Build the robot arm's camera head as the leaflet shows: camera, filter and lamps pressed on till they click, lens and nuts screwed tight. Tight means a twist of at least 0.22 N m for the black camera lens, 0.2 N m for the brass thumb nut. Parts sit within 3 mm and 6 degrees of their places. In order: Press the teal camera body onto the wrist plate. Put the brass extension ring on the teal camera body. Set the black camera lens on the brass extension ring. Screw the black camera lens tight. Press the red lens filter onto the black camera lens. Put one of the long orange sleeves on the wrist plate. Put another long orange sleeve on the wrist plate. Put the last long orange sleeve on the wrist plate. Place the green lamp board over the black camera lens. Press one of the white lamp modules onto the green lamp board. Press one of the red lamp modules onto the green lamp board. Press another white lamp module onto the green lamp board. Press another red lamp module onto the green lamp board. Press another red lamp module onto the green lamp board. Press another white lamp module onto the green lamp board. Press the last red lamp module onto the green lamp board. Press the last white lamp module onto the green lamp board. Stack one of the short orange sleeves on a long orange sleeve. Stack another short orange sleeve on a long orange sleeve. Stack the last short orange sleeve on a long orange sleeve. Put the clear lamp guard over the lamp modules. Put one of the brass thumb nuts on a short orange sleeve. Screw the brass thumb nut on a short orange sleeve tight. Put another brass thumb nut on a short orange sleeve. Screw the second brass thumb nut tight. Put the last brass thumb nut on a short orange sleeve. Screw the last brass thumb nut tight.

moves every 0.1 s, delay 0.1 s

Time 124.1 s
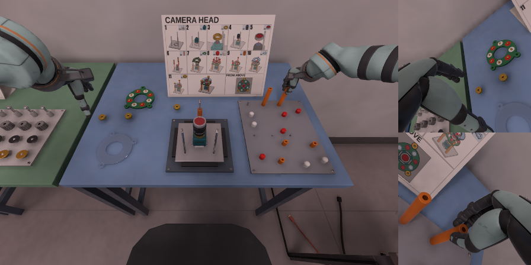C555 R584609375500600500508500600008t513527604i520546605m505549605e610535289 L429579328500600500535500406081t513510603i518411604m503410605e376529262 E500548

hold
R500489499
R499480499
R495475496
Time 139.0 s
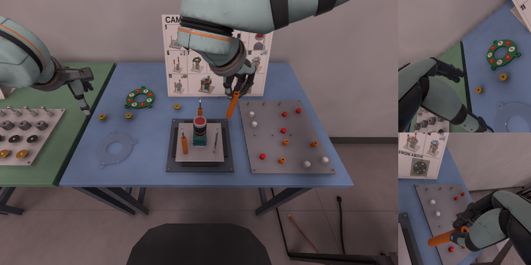C555 R521572326500600501586499551006t513528604i520544604m506550606e567500292 L429579328500600500535500406081t513510603i518411604m503410605e376529262 E500548

R480496477
R489501487
R497501494
hold
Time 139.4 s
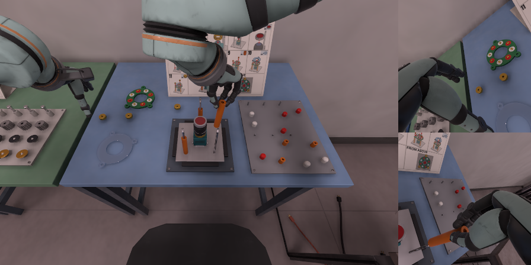C555 R513571317500600501586499551006t513528604i520543604m506550606e560497291 L429579328500600500535500406081t513510603i518411604m503410605e377529262 E500548

hold
hold
R502500498
R504501497
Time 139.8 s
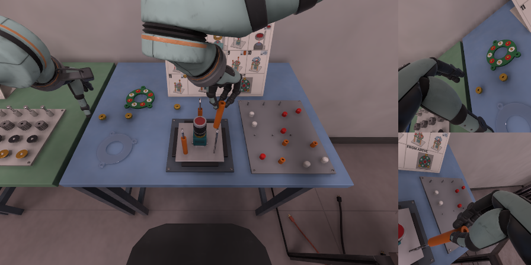C555 R513571317500600501586500551006t513528604i520543604m506550606e559497291 L429579328500600500535500406081t513510603i518411604m503410605e377529262 E500548

R505503497
R503504498
R502504499
R501504499
